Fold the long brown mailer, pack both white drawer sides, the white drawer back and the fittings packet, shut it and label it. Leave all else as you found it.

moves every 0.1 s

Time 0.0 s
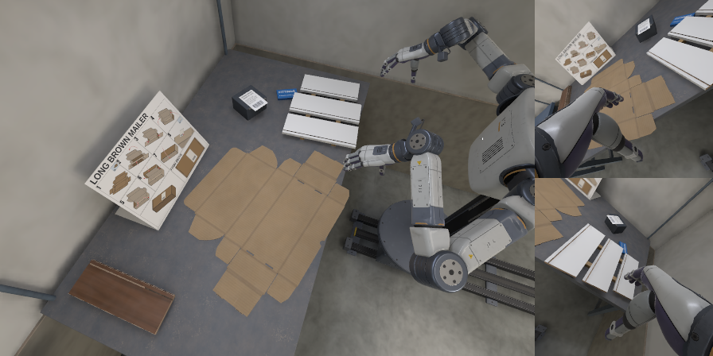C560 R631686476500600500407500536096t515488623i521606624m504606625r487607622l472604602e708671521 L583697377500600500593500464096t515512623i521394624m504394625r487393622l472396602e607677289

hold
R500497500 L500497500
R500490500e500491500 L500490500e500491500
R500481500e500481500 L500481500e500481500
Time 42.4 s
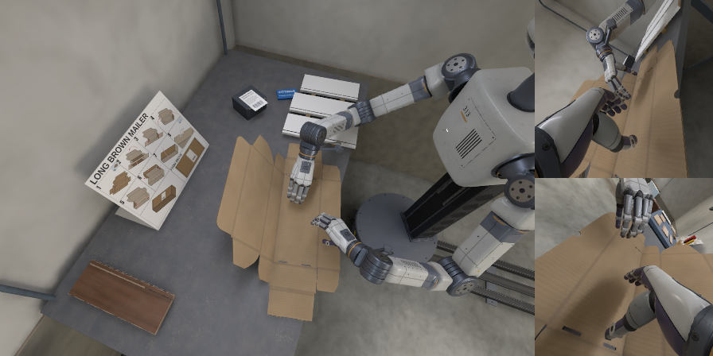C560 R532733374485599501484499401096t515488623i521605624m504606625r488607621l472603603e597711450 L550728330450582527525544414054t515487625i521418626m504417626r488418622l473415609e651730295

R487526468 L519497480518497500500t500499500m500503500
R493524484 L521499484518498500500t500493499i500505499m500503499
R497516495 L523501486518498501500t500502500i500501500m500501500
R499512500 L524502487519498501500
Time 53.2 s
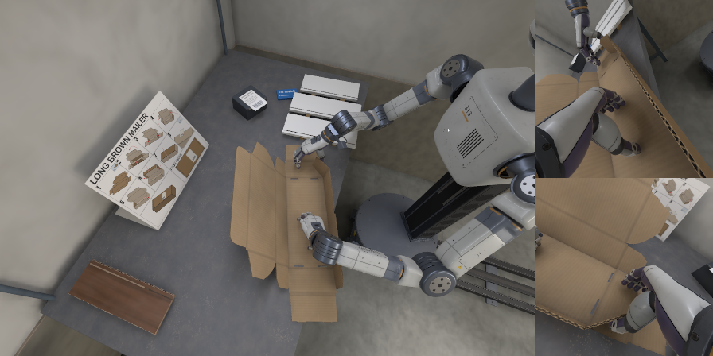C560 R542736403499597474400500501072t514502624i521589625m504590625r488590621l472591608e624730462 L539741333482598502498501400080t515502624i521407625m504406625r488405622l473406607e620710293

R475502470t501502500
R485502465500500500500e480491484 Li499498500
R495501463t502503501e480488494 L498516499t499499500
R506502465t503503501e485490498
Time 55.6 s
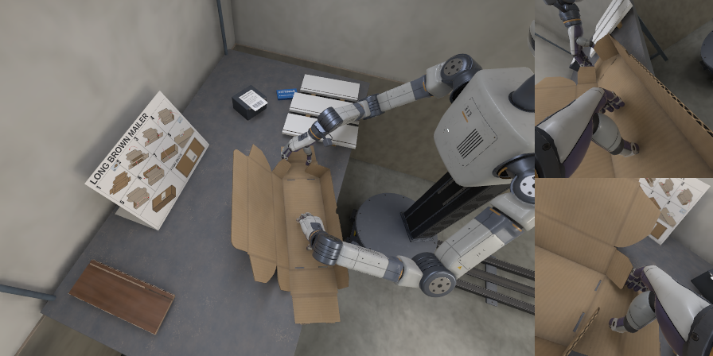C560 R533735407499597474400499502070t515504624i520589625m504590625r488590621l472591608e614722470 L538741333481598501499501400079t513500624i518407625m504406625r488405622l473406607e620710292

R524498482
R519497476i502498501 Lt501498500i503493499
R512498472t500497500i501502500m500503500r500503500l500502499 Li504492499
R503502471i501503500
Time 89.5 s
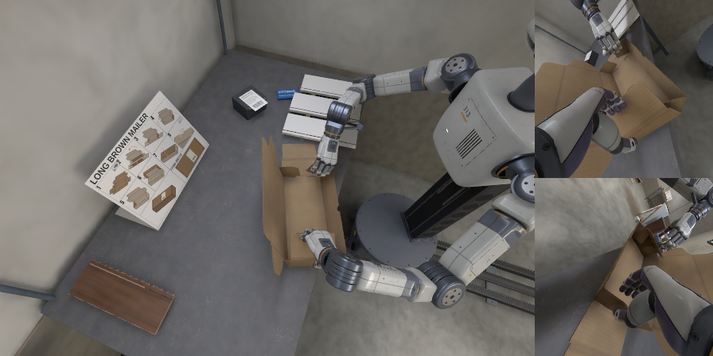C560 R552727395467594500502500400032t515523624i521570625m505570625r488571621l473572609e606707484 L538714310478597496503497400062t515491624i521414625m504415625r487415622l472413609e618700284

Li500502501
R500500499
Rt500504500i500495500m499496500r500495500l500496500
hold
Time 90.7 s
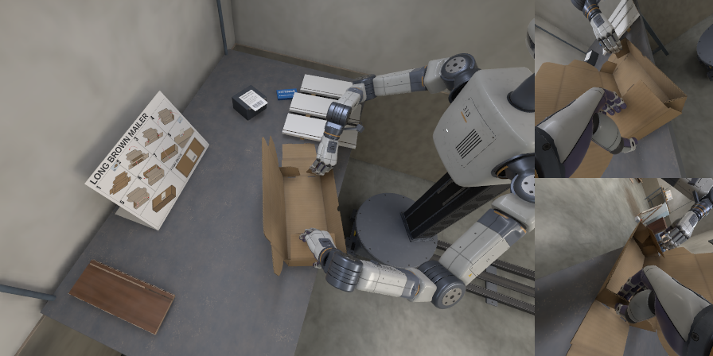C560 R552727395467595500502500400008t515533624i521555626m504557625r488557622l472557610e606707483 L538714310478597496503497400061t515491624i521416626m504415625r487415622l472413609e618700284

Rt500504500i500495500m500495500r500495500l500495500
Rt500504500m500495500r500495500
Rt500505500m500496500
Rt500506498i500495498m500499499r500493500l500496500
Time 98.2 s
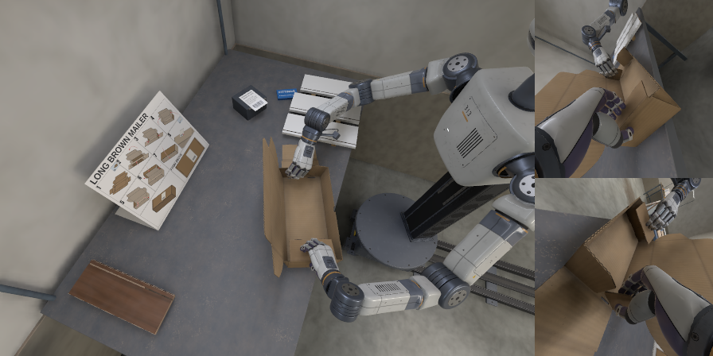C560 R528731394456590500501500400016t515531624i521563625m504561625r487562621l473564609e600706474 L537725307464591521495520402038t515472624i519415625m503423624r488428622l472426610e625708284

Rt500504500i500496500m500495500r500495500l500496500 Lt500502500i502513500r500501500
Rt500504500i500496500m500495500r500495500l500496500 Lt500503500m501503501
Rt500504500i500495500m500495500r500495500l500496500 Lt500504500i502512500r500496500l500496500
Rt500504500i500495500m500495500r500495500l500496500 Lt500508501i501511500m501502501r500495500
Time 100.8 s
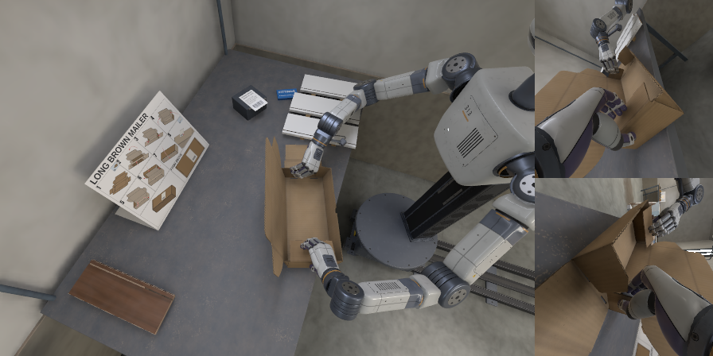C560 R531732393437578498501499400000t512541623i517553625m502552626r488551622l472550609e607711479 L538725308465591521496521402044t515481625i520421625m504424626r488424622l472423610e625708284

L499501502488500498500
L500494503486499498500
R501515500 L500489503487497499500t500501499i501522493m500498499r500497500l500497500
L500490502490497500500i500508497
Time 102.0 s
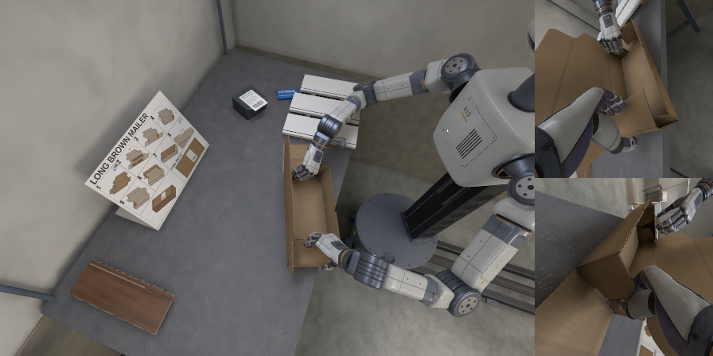C560 R532735392438579499502500400000t514541623i517554625m503551625r487550622l473550609e608712480 L543718308466593488533500405063t515491624i521411625m504415625r487414622l473412610e634711280

L508501500500483501500t500505500i500490499m500495500r500495500l500496499
L508501500500483501500t500506500i500491499m500494500r500494500l499494498
L509501500499483501500t500506500i500494499m500495500r500494500l499493498
L509501501499483501500t500506500m501495500r500495500l499494498
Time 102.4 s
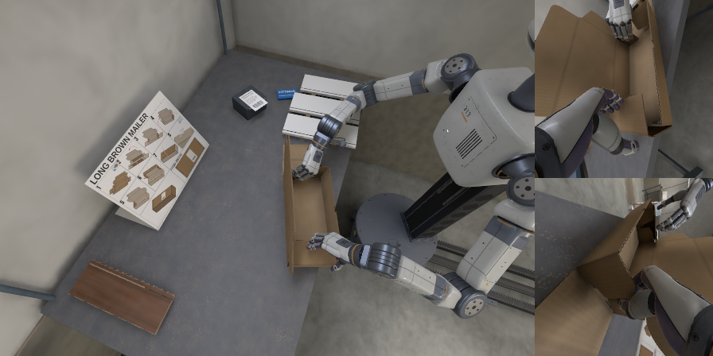C560 R532735392438579499502500400000t514541623i518554625m504552626r487550622l473550609e608712480 L547718308468593480555500416079t515498624i520399624m503408625r487407622l472407608e640715279

L509502502499484501500t500506500i501497500m501494500r500495500l500495498
L509502503499484501500r500496500l500495498
L509502504499483500500t500505500i501498501m500495500r500495500l500495498
L509501504499483500500t500504500i501500501m500496500
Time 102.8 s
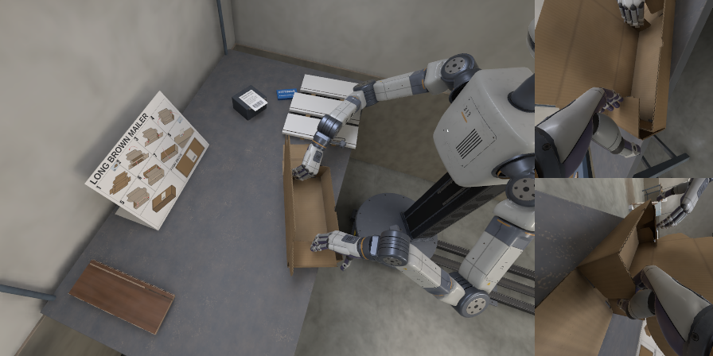C560 R532735392438579499502500400000t514541623i518554625m504552626r487550622l473550609e608712480 L551718309473592472573501432091t515504624i521394624m504402625r487402622l472402606e644718280

L509501504499484500500t500505499i501500500m500495500r500494500l500496498
Ri502482492r501496498 L509501505498483500500
L508501506498483500500t500505499i501498499m500495500r500494500l500495497
L508501507499483500500
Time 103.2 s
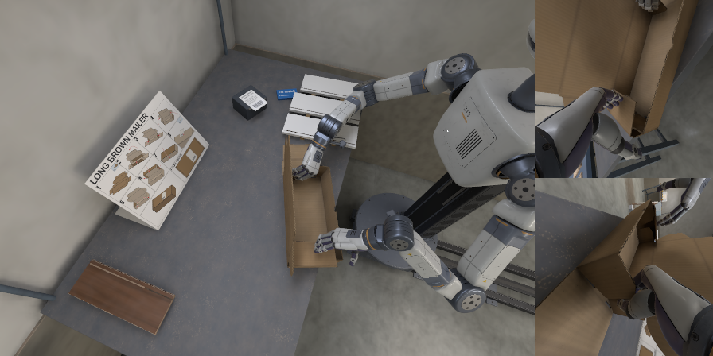C560 R532735392438579499502500400000t514541623i516554625m504552626r488550622l473550609e608712480 L556718310480591464588500452096t515510623i521393623m504397625r487395622l472398604e644721284

L507502506499485501500i501501500
L505505502502494506500i500504501
L502509498504503512500i500506502
L501511494505507515500i500507503
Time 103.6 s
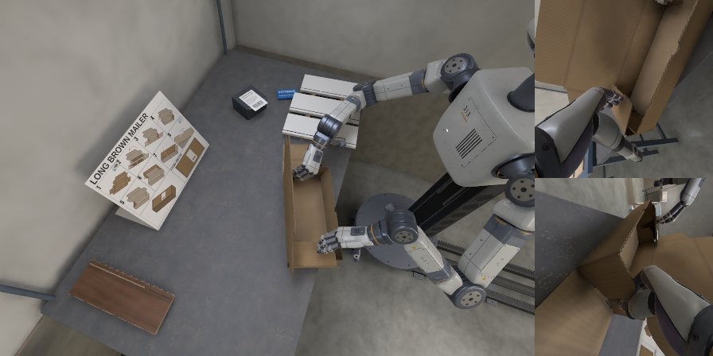C560 R532735392438579499502500400000t514542623i517554625m504552626r488550622l473550609e608712480 L558720311475590465592510461096t515512623i521394623m504394625r487393622l473398603e650724285

L500511494506508516500i500509503
L498511495506508516500i500510503
L496511496505507514500i500509502
L497508497503505509500i500508502
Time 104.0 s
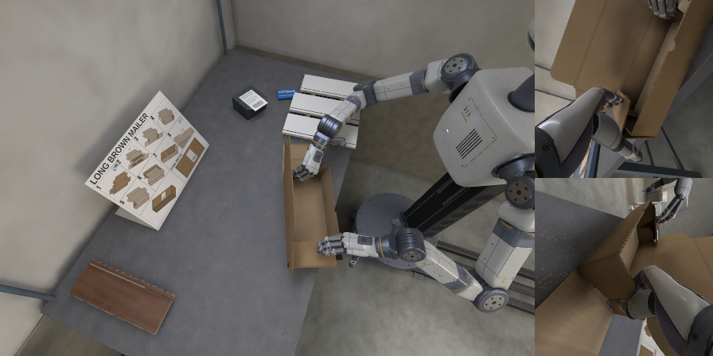C560 R532735392438579499502500400000t514542623i517554625m504552626r488550622l473550609e608712480 L557723310453585476582533454096t515512623i521399625m504394625r487393622l473398603e667727284

Li500508502
Li500509502
Li500508502l499498499
L499503498499500498500
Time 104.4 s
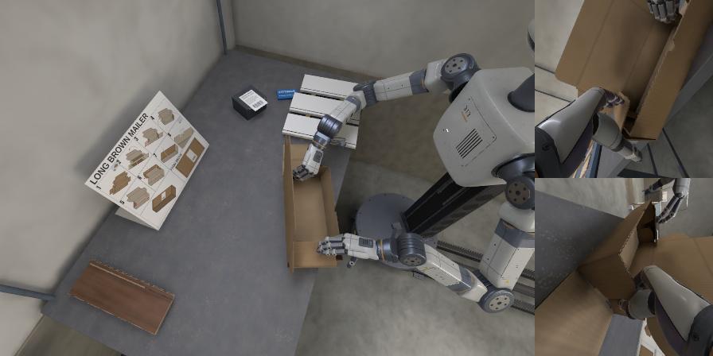C560 R532735392438579499502500400000t514542623i517554625m504552626r488550622l473550609e608712480 L556723310449583478580537453096t515512623i521401626m504394625r487393622l472397603e669727283

R499505501500501501500 L498500497497500493500
R500505501500501503500 L496497496495501488500i500503501r500503500l500501501e475491491
R500504501500501504500 L493497493496507489500t500495501i500501500m500502500e477485485
R499504501500500505500 L490499491499513493500t500490503i500504501m500503501r500505499l500503502
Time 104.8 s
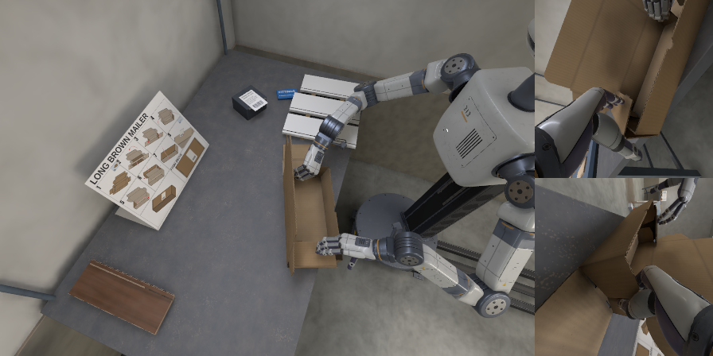C560 R532735393434575499501500400000t514542623i517554625m504552626r488550622l473550609e609713480 L555722309457588477580525446096t515509624i520401626m504395625r487396622l472398603e662723280

R500504501500500505500t503528486i503481492l501499500 L488500489501516495500t500478504i500509501m500508501
R500503501500501505500 L487500489501517496500t500478504i500511501m500508501r500505500l500503502
R500503501500501505500 L487501490501517496500t501474502i500514500m500509500r500503500
R500503500500501505500 L487502491501517495500t501483501m500505500r500505500l500504502
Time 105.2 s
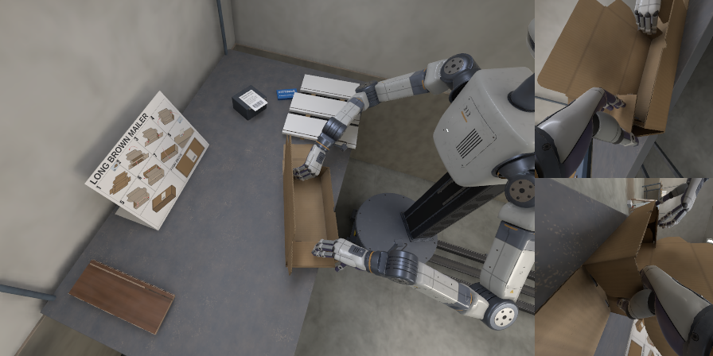C560 R532735393429570500500500400000t515541623i520554626m504552626r488550622l473550609e611714481 L551721306458590489567523429064t516487628i519410628m504405626r487401622l472401605e658715272

R500503500500500505500 L487502492501517495500t500494500i501505499m500501500r500505500
R500503500500500505500 L487502493500518495500t500502499i501503499m500500499r500505500l500504502
R500503500 L487502494500518496500t500502499i501503500m500501500r500504500l500504502
Rt502529486i500481491l502499499 L486501494500517496500t500499499i500504500m500502500r500503500
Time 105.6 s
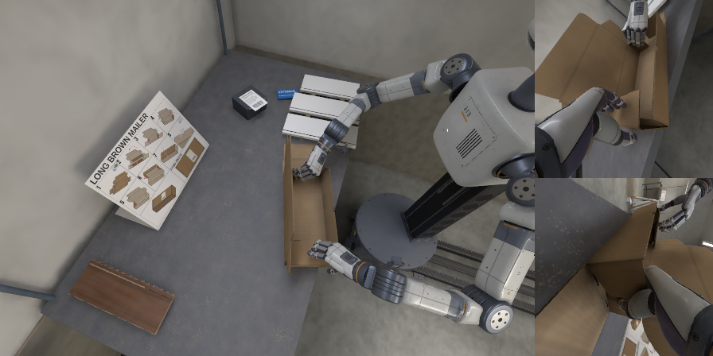C560 R532735393425566500500500400000t515541623i520554626m504552626r488550622l473549609e613716481 L546721304462592500548521415059t515484627i521414627m504406626r487407621l472406607e649710270

L486501495499517496500t500495499i500506500m500504500r500503500l500503501
L487501496499517496500t500499499i500504500m500502500r500503500
L487501498500518496500t500494498i500508499m500504499r500504500l500503501
Rl501501500 L487502499501518497500t501493498i500508499m500504500
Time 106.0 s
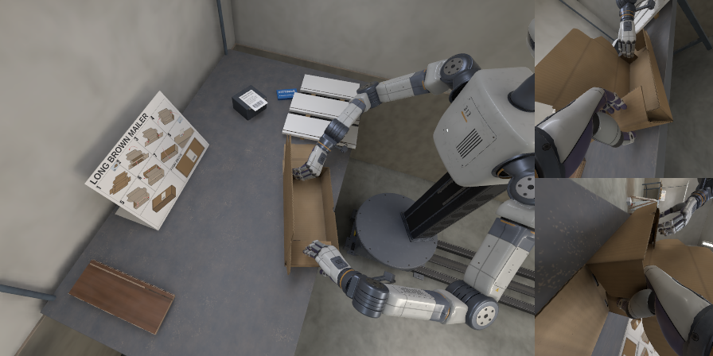C560 R532735393425566500500500400000t515541624i520554626m504552626r488550622l474549609e613716481 L542720303468594509527519405049t515478626i521418626m504410625r487411621l472409609e638706272

L487502500502519497500t500498499i500505499m500504500r500503500l500503501
L488502500503518497500t500507499i500501499m500505500r500504500l500504501
L487502501503519497500t499513500i500498500m500505500r500505500l500502500
Rl498501500 L488502502504518498500i500497500
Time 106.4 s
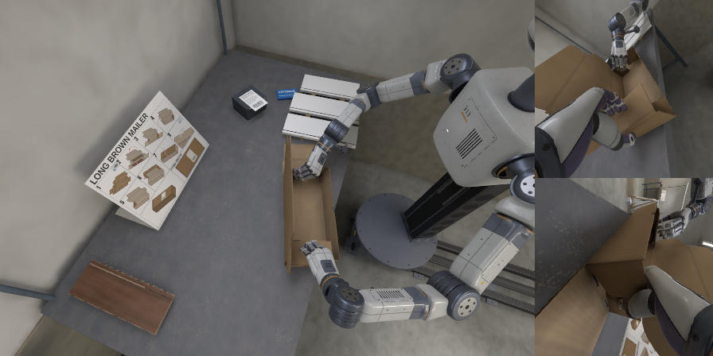C560 R532735393425566500500500400000t515541624i520554626m504552626r488550622l475550609e613716481 L537721304476595521502523403052t515485625i521420625m504416625r487416621l472413609e625700277

L492503501508513499500i500497500l500501500
L496504499511507500500i500497500l500502500
L498505498512503500500
L498505498511502500500
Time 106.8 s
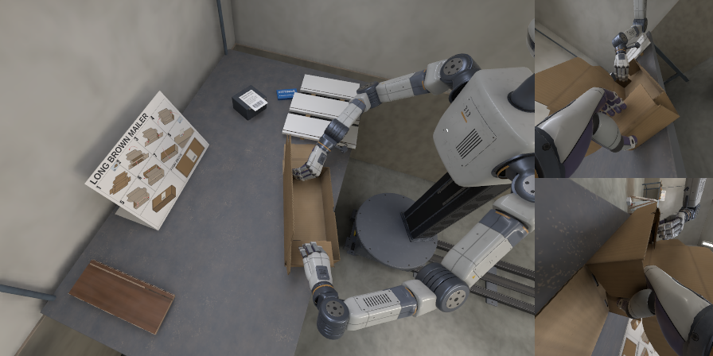C560 R532735393425566500500500400000t515541624i520554626m504552626r488550622l472551609e613716481 L536722304479590538493537408056t515488625i521416625m504417625r487417621l472415609e617697282

L499503499507501500500
L499501500i501501500
hold
hold
hold
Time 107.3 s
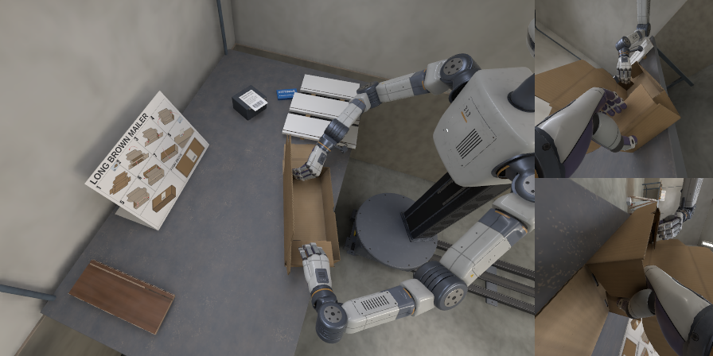C560 R532735393425566500500500400000t515541624i520554626m504552626r488550622l472551609e613716481 L536723304479588542492541409056t515488625i521417625m504417625r487417621l472415609e616697283

Li500502500
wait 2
R499506500500502498500t500524488i500483492m500492496 L499502499i500502500
R499509500500503496500t500521490i500485493m500493496r501496498
R499510500501502494500t500518492i501487494m500494497 Li500503500
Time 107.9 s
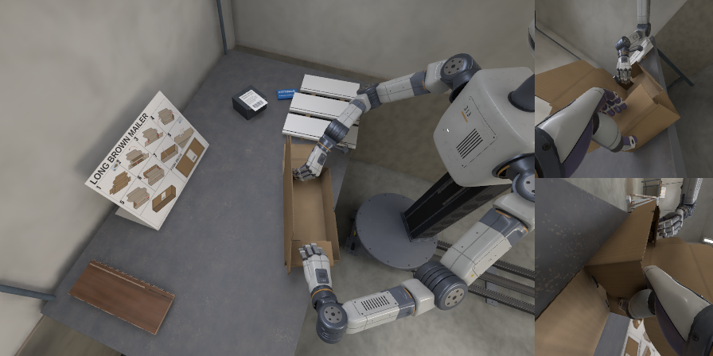C560 R532735393427568501498499400000t513541623i519554625m503552626r488550622l472551609e613716480 L536723304479588542492541409056t515488625i521417625m504417625r487417621l472415609e616697283

R498511501501501493500t501517493i501488495m501495498r501497499 L499501500
R498513501500500492500t501516494m501496498r500498499
R498514501500500492500t502515494
R498516501501500491500t504514495i501491497m501494497 Li500502500
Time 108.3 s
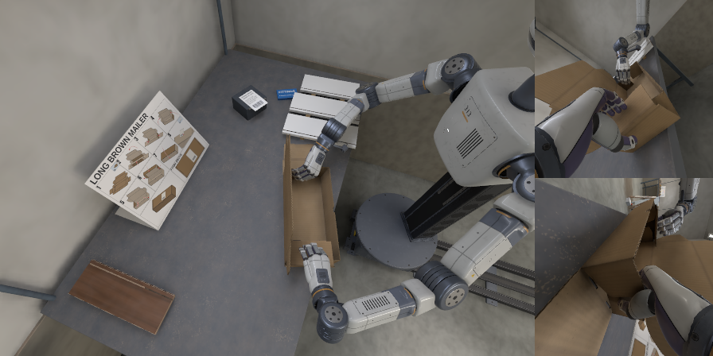C560 R532736392432574501498499400000t512541623i520554625m504552626r488550622l472551609e611715480 L536722304479588542492541409055t515488625i521418625m504417625r487417621l472415609e616697283

R498517502501500491500i501491497
R498515501501500494500
Rt504514495m500495497
hold
Rm500495498
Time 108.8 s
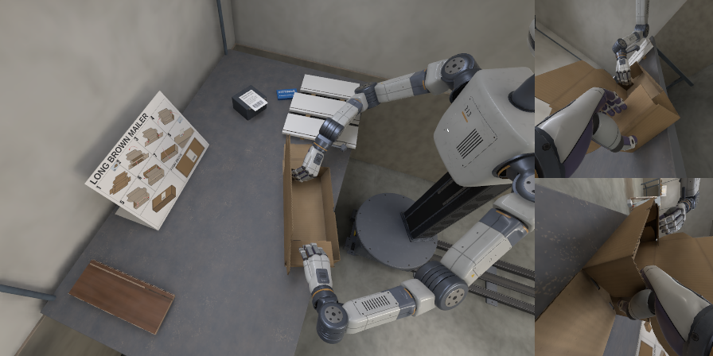C560 R532737392436577501498499400000t512540623i521554626m503552625r488550622l472551609e610714479 L536722304479588542492541409055t515488625i521418625m504417625r487417621l472415609e616697283

R499510502t505517494i499489496m501494498
R499503502501500500500t506526488i499484493m501492496r500497499
R499496502501500502500t505523490i499487494m501493496
R499495501t501508498i499496499m500498499r500499499 Li499501500
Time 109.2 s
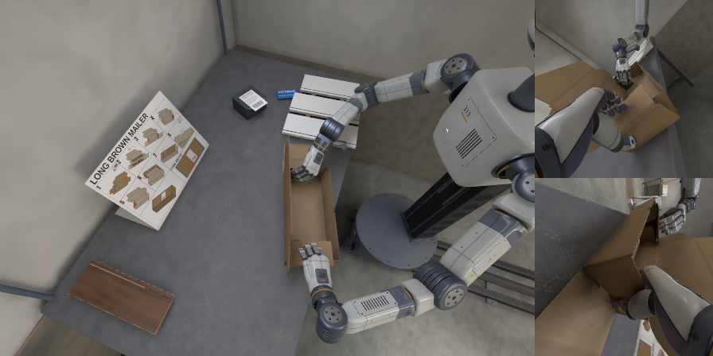C560 R531736393435576502498500400000t513540623i523554625m504552626r487550622l472551609e610714479 L536723304480588542492541409056t515488625i521418625m504417625r487417621l472415609e616697283

Rt499499500i499502500m500501500r500501500l500501500
Rt499497500i500504500m500503500r501503500l500504500
Rt499495500i500506500m500505500r501503499l499506500
Rt501490500i499509500m500512499r501511499l500512500
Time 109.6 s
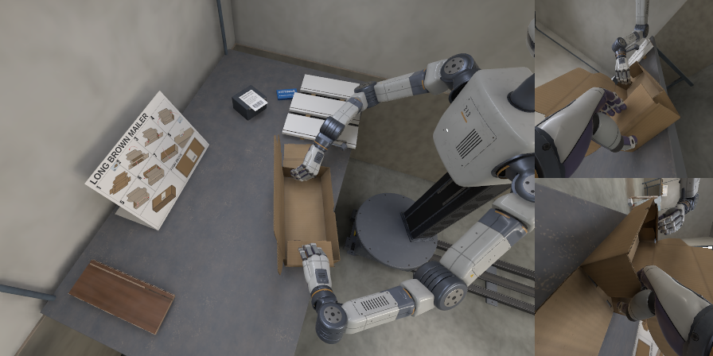C560 R531736393435576502498500400007t512536624i522559626m503556626r488553621l472556609e610713480 L536723304480588542492541409055t515488625i520418625m504417625r487417621l472415609e616697283

Rt502492500i499506500m500509499
Rt502496500r500509500l500508501
Li501501500
Rl500502500
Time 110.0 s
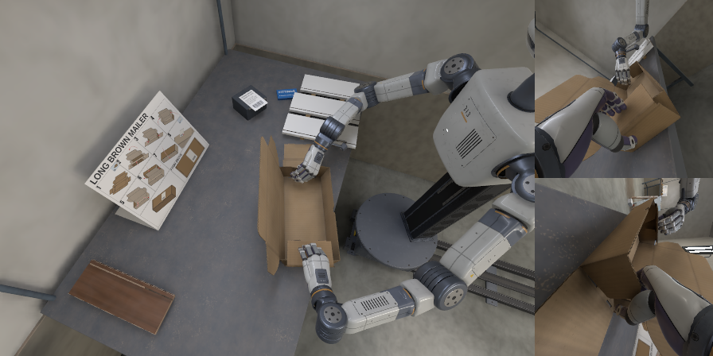C560 R531736393435576502498500400019t514530624i521564626m503564625r488564621l472566610e610713480 L536723304480588542492541409056t515488625i521418625m504417625r487417621l472415609e616697283

R500500501500500501500
R501499502500500508500
R501497503500500514500t501500501
R500499502500500511500
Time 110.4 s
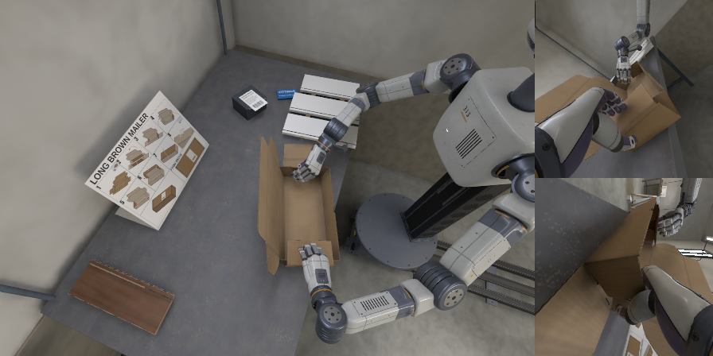C560 R532735394426567502498500400019t515530624i521564626m503564625r488564621l472566609e613715481 L536723304480588542492541409056t515488625i521418625m504417625r487417621l472415609e616697283

R496501501500500505500
R494504500
R494504500
R495504500500500501500
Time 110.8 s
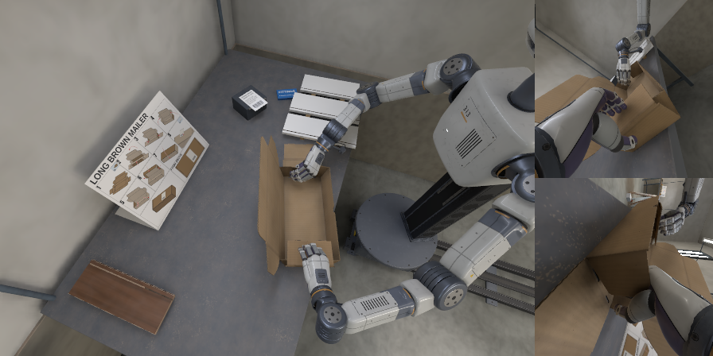C560 R529736394424565502498500400018t515530625i521564626m503564625r488564621l472566609e613716481 L536723304480588542492541409056t515488625i521418625m504417625r487417621l472415609e616697283

R495504500
R495504500
R495504500
R497503500
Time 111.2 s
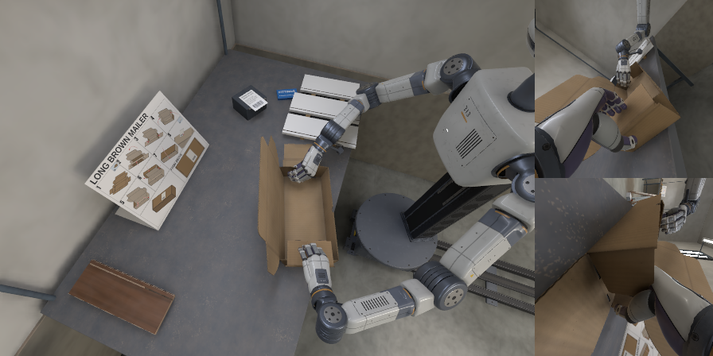C560 R527737394424565502498500400018t515530625i521564626m503564625r488564621l472566609e613716481 L536723304480588542492541409056t515488625i521418625m504417625r487417621l472415609e616697283

hold
hold
R498502501500500501500t500500499
R497503501
R496504500
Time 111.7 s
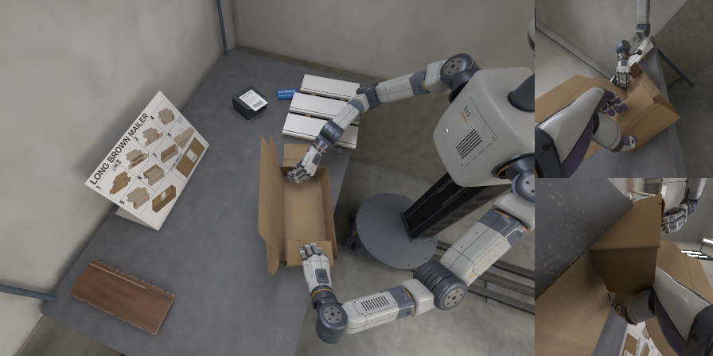C560 R527737394424565502498500400018t515530624i521564626m503564625r488564621l472566609e613715480 L536723304480588542492541409056t515488625i521418625m504417625r487417621l472415609e616697283

R496504500500500502500
R497503500
R498504500
R498503500t499500501
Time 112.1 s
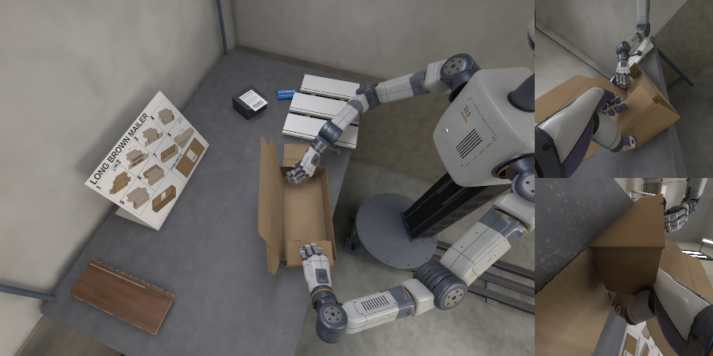C560 R525738394423564502498500400018t515530624i521564626m503564625r488564621l472566609e612715480 L536723304479588542492541409056t515488625i521418625m504417625r487417621l472415609e616697283

R499503500
hold
hold
Rt500501500i500494500m501495500r499496500l500495500
hold
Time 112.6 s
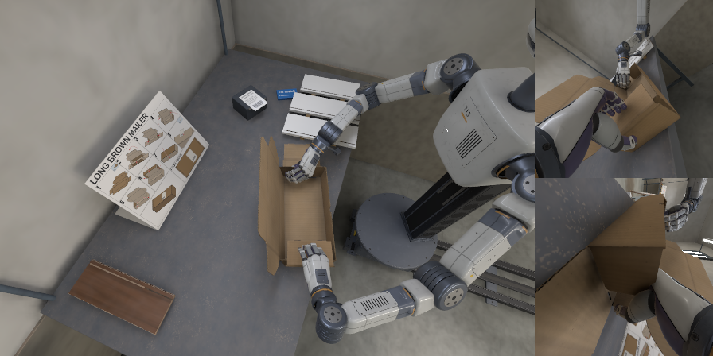C560 R525738394424564502498500400016t514530625i521561626m504562625r487562621l472564609e612715480 L536723304480588542492541409056t515488625i521418625m504417625r487417621l472415609e616697283

Ri500494499r500496500
Ri500494499m500495500r500496500l500495500
Ri500495500r500496500
Rm500495500r500496500l501495500
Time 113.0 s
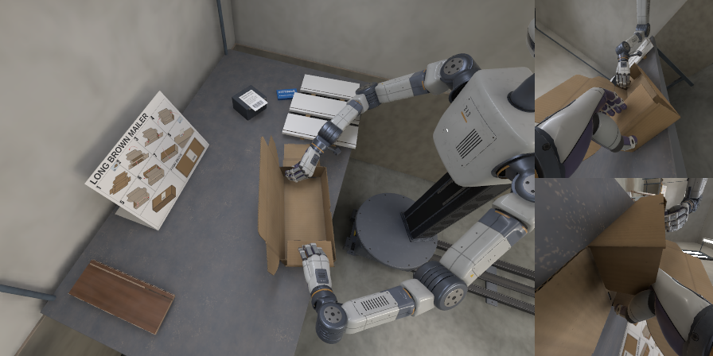C560 R525738394424564502498500400009t514531625i521554625m504556625r487557621l472558609e612715480 L536723304480588542492541409056t515488625i521418625m504417625r487417621l472415609e616697283

Ri500496500m500495500r500496500l501495500
Rm500495500r500496500l500495500
Rt501506498i500498499m500501499r500493500l500495500
Rt501508498i500498499m500502499
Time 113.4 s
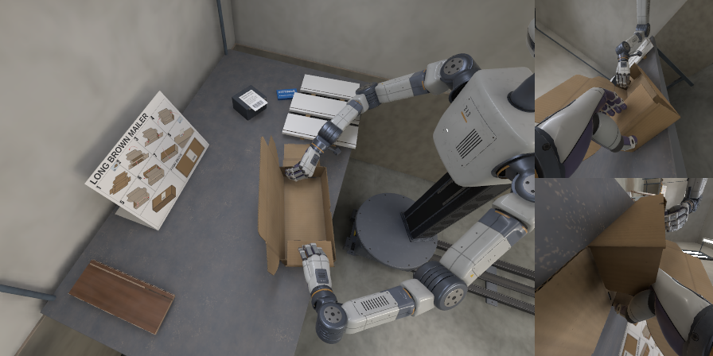C560 R525738394424564502498500400003t515533624i521551625m504552625r487551621l472552609e612715480 L536723304480588542492541409056t515488625i521418625m504417625r487417621l472415609e616697283

Rt501509498i500498499m500501499r500495500l500497500
Rm500499500
Rt500505499r501498499
R501503500500500500500i499497499r501497499
R502504501500500499500
